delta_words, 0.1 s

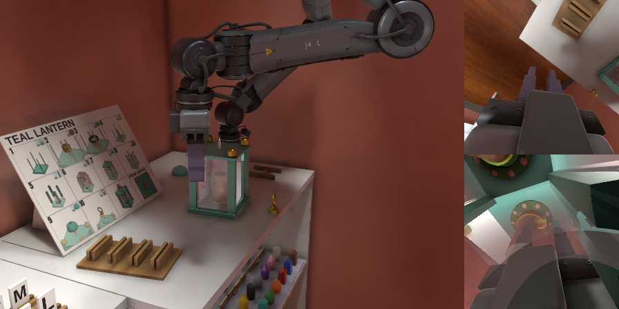R -6 487 1302, 1 100 1, -91 0 41, 42. L -65 278 786, 0 100 0, -6 0 100, 24. Base. Camera 522, 0 30 96, 100 0 0

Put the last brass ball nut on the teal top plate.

R down 17 tipaway 0 L right 0 B500500500
